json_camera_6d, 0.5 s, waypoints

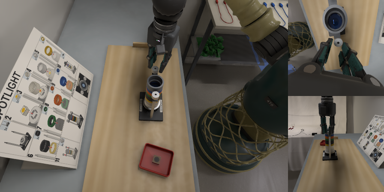R 50 -118 594, -5 52 85, -89 -40 19, 30. Camera 655, 5 -52 -85
{"arm": {"position": [0.050, -0.118, 0.594], "rotation": [-0.446, 0.753, -0.485, -0.894, -0.405, 0.194], "gripper": 0.030}}

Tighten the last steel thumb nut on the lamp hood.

{"arm": {"position": [0.031, -0.118, 0.592], "rotation": [0.516, 0.743, -0.426, -0.855, 0.418, -0.307], "gripper": 0.030}}
